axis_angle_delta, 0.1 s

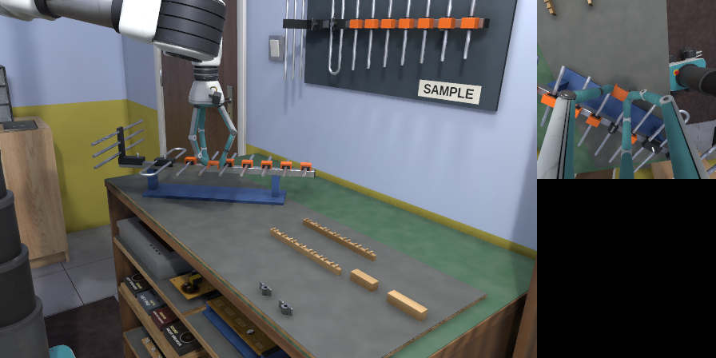R 482 -179 141, -1 0 -100, -73 68 0, 17, tips 0 -33 201, 5 3 199, -5 3 199. Base. Camera -57 -1120 453, 58 75 -32, 79 -61 2

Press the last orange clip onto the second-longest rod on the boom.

position: 2.7 5.7 0.1; rotation: 0.44 -0.44 -0.78 0.5; gripper: 1.7; thumb: 0.0 2.6 -0.6; index: -1.4 -1.9 -0.9; middle: 1.4 -1.9 -0.9
base: 0.0 0.0 0.0
